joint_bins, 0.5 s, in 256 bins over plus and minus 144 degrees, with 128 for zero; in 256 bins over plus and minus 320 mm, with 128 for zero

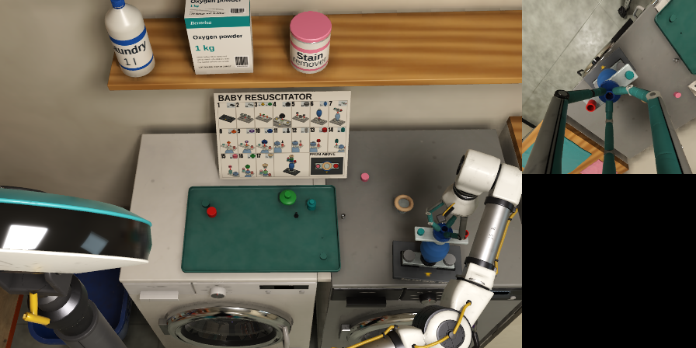R joints 91 75 -65 56 -105 110 142, 486 -667 230, 0 0 -100, 96 27 0, 16, tips 0 -13 198, 12 7 199, -14 9 198. Torso joints 363. Base. Camera -194 -260 1564, 54 5 -84, 4 -100 -4

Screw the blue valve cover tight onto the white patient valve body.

128 128 129 128 128 128 140 16 128 124 129 135 131 131 121 132 131 128 128 128 128
